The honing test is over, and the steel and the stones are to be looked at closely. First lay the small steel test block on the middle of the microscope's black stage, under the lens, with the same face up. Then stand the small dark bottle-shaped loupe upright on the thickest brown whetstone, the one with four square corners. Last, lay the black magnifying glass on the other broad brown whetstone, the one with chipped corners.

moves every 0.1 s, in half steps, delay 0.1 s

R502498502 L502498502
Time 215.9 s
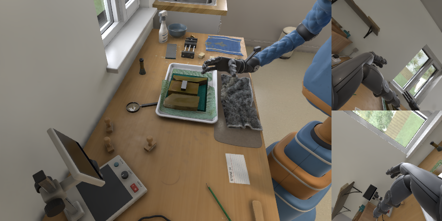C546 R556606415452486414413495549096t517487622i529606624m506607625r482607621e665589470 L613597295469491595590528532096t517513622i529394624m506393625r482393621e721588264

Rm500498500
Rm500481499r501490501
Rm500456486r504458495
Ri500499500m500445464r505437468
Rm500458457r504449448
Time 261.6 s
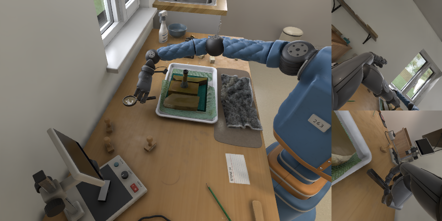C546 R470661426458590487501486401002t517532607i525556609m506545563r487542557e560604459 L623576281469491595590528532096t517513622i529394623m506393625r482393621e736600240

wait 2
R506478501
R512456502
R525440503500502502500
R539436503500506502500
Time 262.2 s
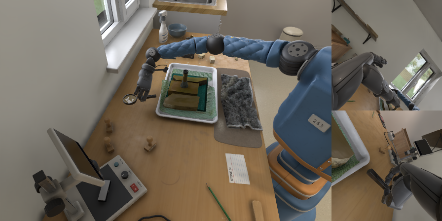C546 R471657427458590487501486401002t517532607i525556609m506545563r487542557e562601462 L623577281469491595591528532096t517513622i529394623m506393625r482393621e736600240

R561444504498510500500
R579458504498514500500
R595474504500518500500
R607482502500520500500
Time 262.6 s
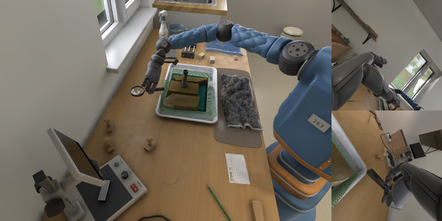C546 R485645428456589491492486401002t517532607i525556609m506545563r487542557e579587479 L623576282469491595591528532096t517513622i529394623m506393625r482393621e736600240

R609486502498520500500e589444545
R605488500498520500500e583446532
R597490500498518500500e573442519
R589496501500516498500
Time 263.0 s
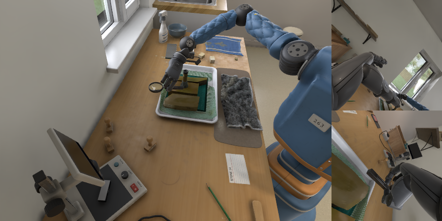C546 R505643429455589497477485404002t517532607i525556609m506545563r487542557e594577486 L624576282469491595590528532096t517513622i529394623m506393625r482393621e736600240

R573512503500512498500
R557532503500510500500
R534546502500506500500
R516552500
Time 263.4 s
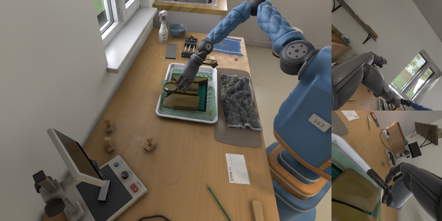C546 R522646430455589502467486407002t517532607i525556609m506545563r487542557e605567488 L624577281469491595590528532096t517513622i529394623m506393625r482393621e736600240

R504550499
R502544502
R502536502
R502530502
